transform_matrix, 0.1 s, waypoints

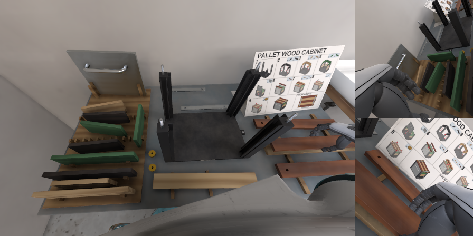R 222 -639 60, 0 0 -100, 98 -22 0, 47, tips 16 15 124, 24 77 125, 7 77 125. L 402 437 341, 1 0 -100, -64 77 0, 37, tips 15 -21 124, 24 -73 126, 6 -73 125. Base. Head -16 56. Camera 165 -20 553, 54 -15 -82, -27 -96 0
right matrix: 0.218 0.976 -0.001 0.222 0.976 -0.218 0.001 -0.639 0.000 -0.001 -1.000 0.060; gripper: 0.047; thumb: 0.016 0.015 0.124; index: 0.024 0.077 0.125; middle: 0.007 0.077 0.125
left matrix: -0.767 -0.642 0.006 0.402 -0.642 0.767 0.002 0.437 -0.006 -0.002 -1.000 0.341; gripper: 0.037; thumb: 0.015 -0.021 0.124; index: 0.024 -0.073 0.126; middle: 0.006 -0.073 0.125
base: 0.000 0.000 0.000
head: -0.276 0.969

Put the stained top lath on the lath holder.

right matrix: 0.218 0.976 0.002 0.222 0.976 -0.218 -0.001 -0.639 0.000 0.002 -1.000 0.047; gripper: 0.032; thumb: 0.017 0.031 0.122; index: 0.023 0.068 0.124; middle: 0.006 0.069 0.123
left matrix: -0.766 -0.643 0.008 0.402 -0.643 0.766 0.005 0.438 -0.009 -0.001 -1.000 0.341; gripper: 0.038; thumb: 0.016 -0.021 0.124; index: 0.024 -0.073 0.125
head: -0.258 0.967
